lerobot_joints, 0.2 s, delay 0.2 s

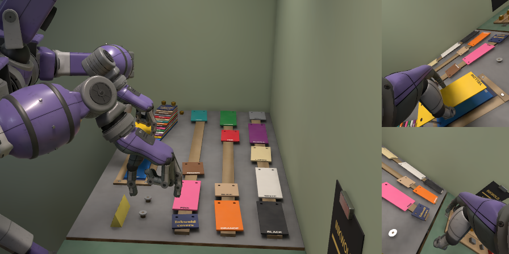R joints 124 97 -80 131 -110 73 -132, 427 -377 123, 0 0 -100, 98 -21 0, 48, tips 15 4 125, 15 90 126, 6 44 74, -10 40 66. L joints 111 30 -75 138 52 -103 85, 409 13 92, 1 0 -100, -98 21 -1, 35, tips 15 -12 124, 15 -79 125, 6 -45 63, -11 -42 56. Torso joints 351. Base. Camera 387 -1182 558, 13 93 -35, 99 -14 0
{"right_j1.pos": 123.7, "right_j2.pos": 96.9, "right_j3.pos": -80.1, "right_j4.pos": 130.6, "right_j5.pos": -109.6, "right_j6.pos": 73.3, "right_j7.pos": -131.5, "right_grip.pos": 50, "right_thumb_x.pos": 15.4, "right_thumb_y.pos": 3.9, "right_thumb_z.pos": 124.5, "right_index_x.pos": 15.1, "right_index_y.pos": 90.3, "right_index_z.pos": 125.5, "right_middle_x.pos": 5.8, "right_middle_y.pos": 43.9, "right_middle_z.pos": 74.1, "right_ring_x.pos": -10.3, "right_ring_y.pos": 40.3, "right_ring_z.pos": 66.2, "left_j1.pos": 111.4, "left_j2.pos": 30.5, "left_j3.pos": -74.9, "left_j4.pos": 138.0, "left_j5.pos": 52.3, "left_j6.pos": -103.2, "left_j7.pos": 85.1, "left_grip.pos": 37, "left_thumb_x.pos": 15.4, "left_thumb_y.pos": -11.7, "left_thumb_z.pos": 124.3, "left_index_x.pos": 14.8, "left_index_y.pos": -79.4, "left_index_z.pos": 125.4, "left_middle_x.pos": 6.0, "left_middle_y.pos": -44.7, "left_middle_z.pos": 62.9, "left_ring_x.pos": -10.6, "left_ring_y.pos": -42.5, "left_ring_z.pos": 55.9, "t1.pos": 350.6, "forward.pos": 0.0, "left.pos": 0.0, "turn_left.pos": 0.0}

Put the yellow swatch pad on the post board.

{"right_j1.pos": 123.7, "right_j2.pos": 96.9, "right_j3.pos": -80.1, "right_j4.pos": 130.6, "right_j5.pos": -109.6, "right_j6.pos": 73.3, "right_j7.pos": -131.6, "right_grip.pos": 51, "right_thumb_x.pos": 15.3, "right_thumb_y.pos": 3.7, "right_thumb_z.pos": 124.5, "right_index_x.pos": 14.3, "right_index_y.pos": 90.9, "right_index_z.pos": 125.5, "right_middle_x.pos": 5.8, "right_middle_y.pos": 43.9, "right_middle_z.pos": 73.9, "right_ring_x.pos": -10.3, "right_ring_y.pos": 40.3, "right_ring_z.pos": 66.1, "left_j1.pos": 110.0, "left_j2.pos": 31.6, "left_j3.pos": -75.4, "left_j4.pos": 138.2, "left_j5.pos": 50.7, "left_j6.pos": -101.5, "left_j7.pos": 84.8, "left_grip.pos": 21, "left_thumb_x.pos": 16.0, "left_thumb_y.pos": -25.5, "left_thumb_z.pos": 123.4, "left_index_x.pos": 16.0, "left_index_y.pos": -65.8, "left_index_z.pos": 123.6, "left_middle_x.pos": 6.0, "left_middle_y.pos": -44.8, "left_middle_z.pos": 62.9, "left_ring_x.pos": -10.2, "left_ring_y.pos": -42.1, "left_ring_z.pos": 56.1, "t1.pos": 350.6, "forward.pos": -0.1, "left.pos": -0.1, "turn_left.pos": 0.0}
